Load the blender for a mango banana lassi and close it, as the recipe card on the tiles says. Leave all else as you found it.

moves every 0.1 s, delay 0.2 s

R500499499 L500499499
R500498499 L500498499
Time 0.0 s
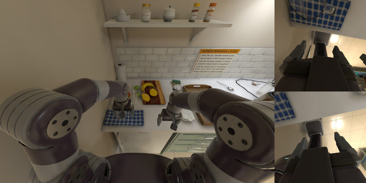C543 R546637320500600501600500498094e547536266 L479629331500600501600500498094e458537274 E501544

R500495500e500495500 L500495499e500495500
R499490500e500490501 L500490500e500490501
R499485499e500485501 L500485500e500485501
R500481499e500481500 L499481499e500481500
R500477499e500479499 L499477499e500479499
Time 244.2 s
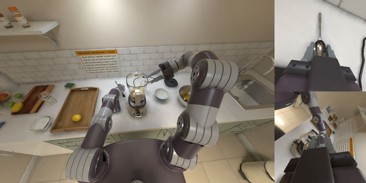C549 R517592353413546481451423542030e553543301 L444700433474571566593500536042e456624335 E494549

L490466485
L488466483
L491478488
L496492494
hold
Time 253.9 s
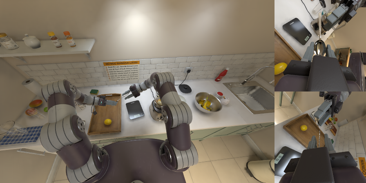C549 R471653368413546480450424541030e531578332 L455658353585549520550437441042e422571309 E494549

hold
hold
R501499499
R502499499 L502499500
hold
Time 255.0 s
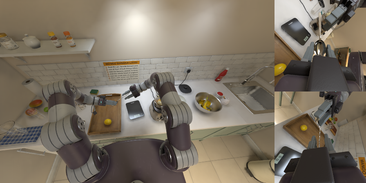C549 R471653367413546480451424541030e531577332 L455658354586548520549436440042e422572310 E494549

R488508497496504503494
R487507496
R487505496
R492502497
hold
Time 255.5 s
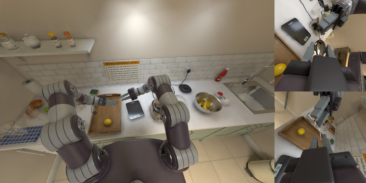C549 R465658367409538485460425552020e528583333 L455658354586548520549436440042e422572310 E494549

hold
R502499499500501500489
hold
hold
hold
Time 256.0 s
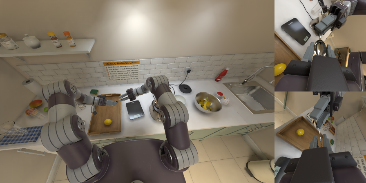C549 R462659366409538485460425553019e527583333 L455658354586548520549436440042e422572310 E494549

R501499499500500500491
hold
hold
hold
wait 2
L501499498500500500520
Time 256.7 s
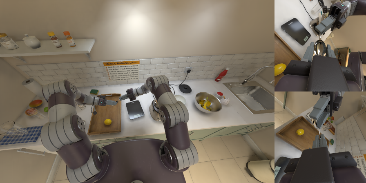C549 R462659366408538486461425553006e527583333 L455658354586548520549436441042e422572310 E494549

hold
L501499499
hold
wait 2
L495495497
L484489495
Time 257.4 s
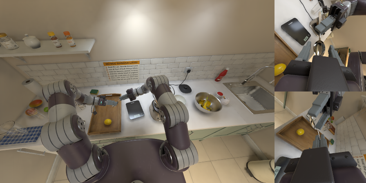C549 R462659366409538486461425553006e527583333 L455658354586548520549436441062e422572310 E494549

R500499498 L476486493
R500499498 L474484493
R498496496496501501500 L469484493501497501497
R495492493489502501500 L460486492503492501500
R493489490484503500500 L454492491503489501497
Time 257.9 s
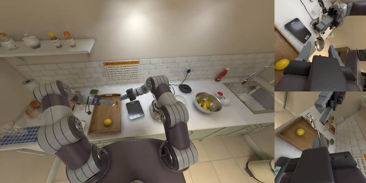C549 R462659366409538486461425553006e527583333 L445653351586548520549436441062e418569306 E494549

R492487489482504500500 L451501491501489503500
R492487489482504501500 L450510491501489505496
R493487490482504501500 L452516491501489506500
R493487490481504501500 L453520491500489506497
R493488490482504501500 L454522490500490505500
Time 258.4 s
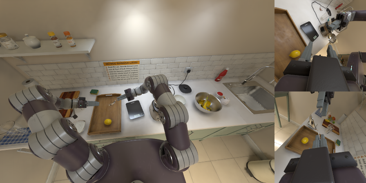C549 R458654362407533482465443574006e525581332 L420651347578550537562441449052e407568297 E494549

R493488490482503501500 L454522489501490505496
R492487490482503501500 L454523489501489506500
R492487490482503500500 L454524488501489506497
R493487491482503500500 L455524488501490506500
R494488491482503501500 L455524488500490506497
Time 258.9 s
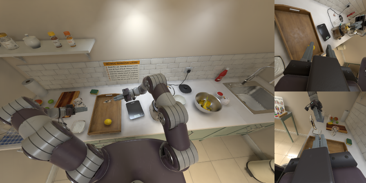C549 R453647357405524479472473592006e522579330 L394663342565556552576448462045e394577290 E494549

R493488491482503501500 L455523488500489506500
R493487491482503501500 L455524487501488506497
R493487492482503500500 L455525486501488507500
R493487491481503500500 L454525486501488507500
R493487491482503501500 L456526487501488507500
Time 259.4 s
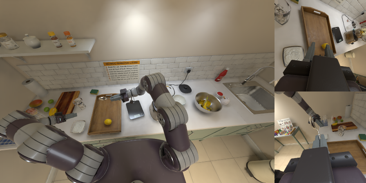C549 R448640352404516478479510597006e520576328 L367678335546561564588457478036e382592281 E494549

R494488492482503501500 L457528487501488507500
R494488492482503501500 L458531487501487507500
R493487492482503501500 L465536489501486507500
R493487492482503500500 L475542492501486506500
R494488493482502500500 L486534495501489504500
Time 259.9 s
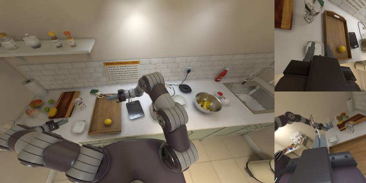C549 R444635349403508479484540590006e518573326 L345692329526564572594466495036e377605275 E494549

R494488493481502501500 L495517497500494503500
R494487493482503501500
R494487492482503501500 L501499500
R494488492482502501500
R493489493482502501500
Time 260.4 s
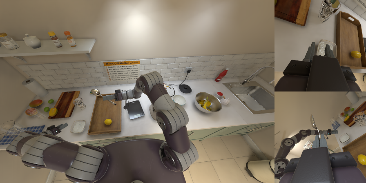C549 R439627345401500484489571569006e515569322 L338706326511564576596472509036e376617273 E494549

R493488493482503501500
R494488493482503501500
R494488493482502500500
R494488493482502501500
R496491494486502501500
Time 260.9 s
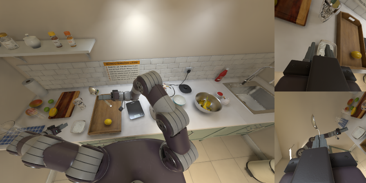C549 R435622341401494489491591540006e512566317 L337706327511565576596472509036e376617273 E494549

hold
R501498499499500500500
hold
R502499499
hold
